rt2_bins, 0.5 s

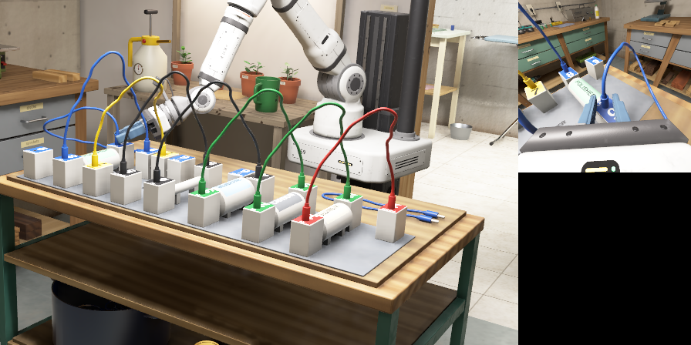R 703 -210 963, 78 -47 -42, -52 -86 -1, 28. Base. Camera 1876 1263 1424, -73 -63 -28, -66 75 6

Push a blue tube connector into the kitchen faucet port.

0 121 133 132 129 126 128 190 128 128 128
